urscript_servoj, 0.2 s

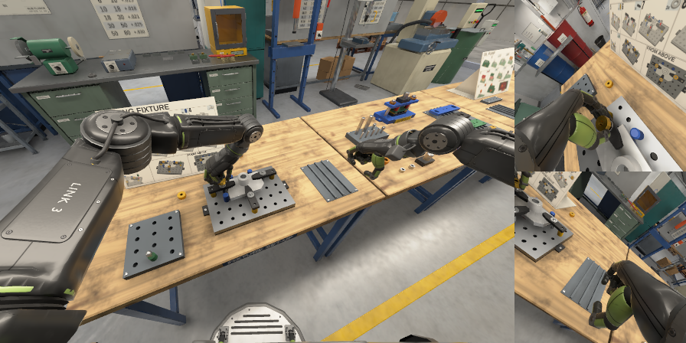R joints 101 76 -102 107 87 -51 8, 491 -333 165, 0 0 -100, 91 42 0, 21, tips 16 21 106, 17 72 108, 6 44 74, -10 40 66, -21 39 60. L joints 96 6 -114 65 94 -107 161, 520 118 99, -1 0 -100, 27 -96 0, 24, tips 15 -26 124, 24 -65 125, 7 -67 125, -10 -43 56, -22 -41 51. Torso joints 460. Base. Head -1 46. Camera 105 -4 570, 69 -1 -72, -2 -100 0
servoj([1.7613, 1.3188, -1.7828, 1.8625, 1.5237, -0.8835, 0.1378]) # right
rq_move(198) # right
set_thumb([0.016, 0.021, 0.106]) # right
set_index([0.017, 0.072, 0.108]) # right
set_middle([0.006, 0.044, 0.074]) # right
set_ring([-0.010, 0.040, 0.066]) # right
set_little([-0.021, 0.039, 0.060]) # right
servoj([1.6684, 0.1022, -1.9838, 1.1289, 1.6382, -1.8694, 2.8100]) # left
rq_move(190) # left
set_thumb([0.015, -0.026, 0.124]) # left
set_index([0.024, -0.065, 0.125]) # left
set_middle([0.007, -0.067, 0.125]) # left
set_ring([-0.010, -0.043, 0.056]) # left
set_little([-0.022, -0.041, 0.051]) # left
set_torso([0.460])
set_base([0.000, 0.000, 0.0000])
set_head([-0.0177, 0.8042])

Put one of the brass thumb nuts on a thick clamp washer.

rq_move(199) # right
set_thumb([0.017, 0.022, 0.107]) # right
servoj([1.6642, 0.1011, -1.9846, 1.1257, 1.6355, -1.8671, 2.8094]) # left
rq_move(230) # left
set_thumb([0.015, -0.040, 0.121]) # left
set_index([0.023, -0.061, 0.124]) # left
set_middle([0.006, -0.059, 0.122]) # left
set_little([-0.021, -0.041, 0.051]) # left
set_base([0.000, 0.000, 0.0001])
